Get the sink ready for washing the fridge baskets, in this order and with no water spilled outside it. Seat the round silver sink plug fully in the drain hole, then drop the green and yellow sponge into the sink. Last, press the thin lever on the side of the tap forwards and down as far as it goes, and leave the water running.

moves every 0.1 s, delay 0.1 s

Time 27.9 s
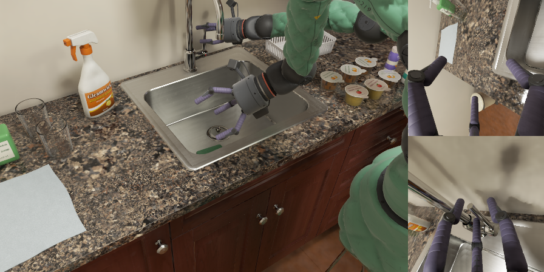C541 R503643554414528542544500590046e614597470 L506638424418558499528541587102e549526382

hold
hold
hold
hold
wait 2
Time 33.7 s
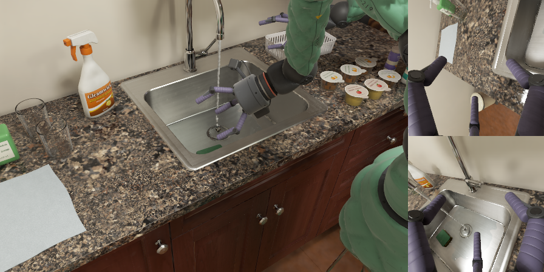C541 R555630533413536532525477594102e655552464 L507638424418557499528541587102e549526382

R502497499
hold
hold
hold
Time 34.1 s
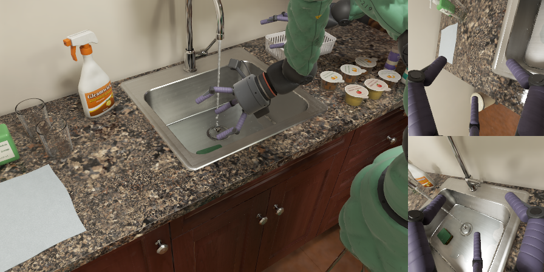C541 R556630533413537532525478594102e656551464 L507638424418557499528541587102e549526382

hold
R501498499
R501497498
hold
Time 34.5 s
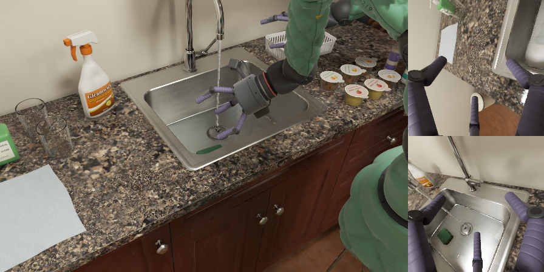C541 R556630533413537532525478594102e656551464 L507638424418557499528541587102e549526382

hold
hold
hold
hold
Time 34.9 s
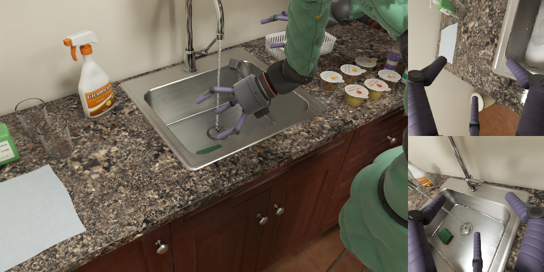C541 R556629532413537532525478594102e656551464 L507638424418557499528541587102e549526382

hold
hold
hold
hold
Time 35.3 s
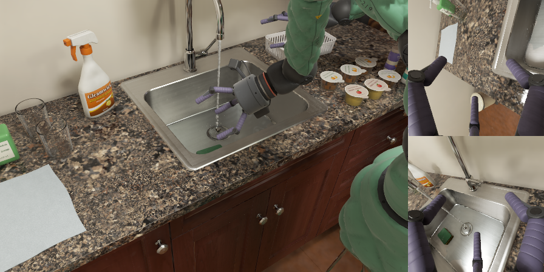C541 R556629532413537532525478594102e656551464 L507638424418557499528541587102e549526382

hold
hold
hold
hold
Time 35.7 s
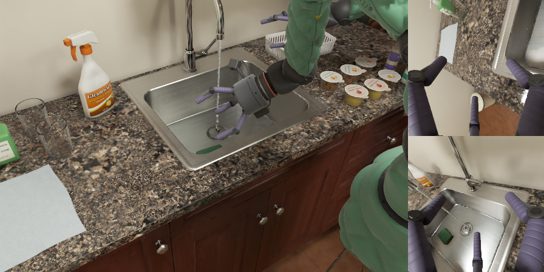C541 R556629532413537532525478594102e656551464 L507638424418557499528541587102e549526382

hold
hold
hold
hold
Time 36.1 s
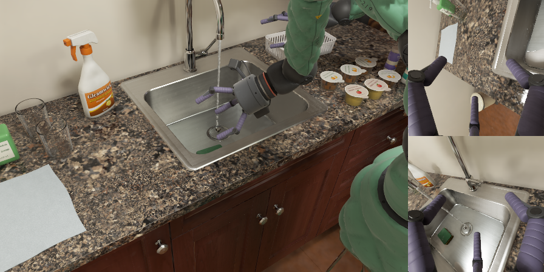C541 R556629532413537532525478594102e656551464 L507638424418557499528541587102e549526382

hold
hold
hold
hold
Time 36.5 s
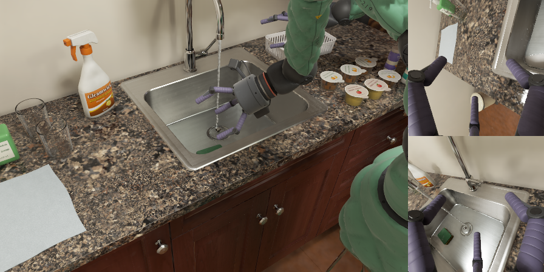C541 R556629532413537532525478594102e656551464 L507638424418557499528541587102e549526382

hold
hold
hold
hold
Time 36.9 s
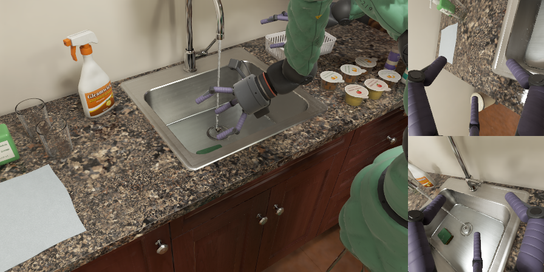C541 R556629532413537532525478594102e656551464 L507638424418557499528541587102e549526382

hold
hold
hold
hold
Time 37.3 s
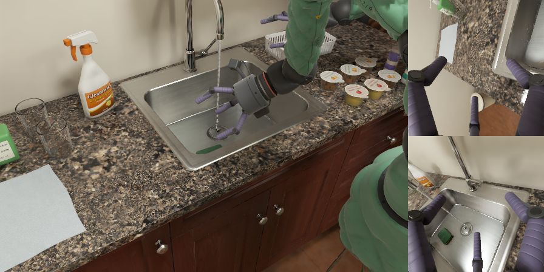C541 R556629532413537532525478594102e656551464 L507638424418557499528541587102e549526382

hold
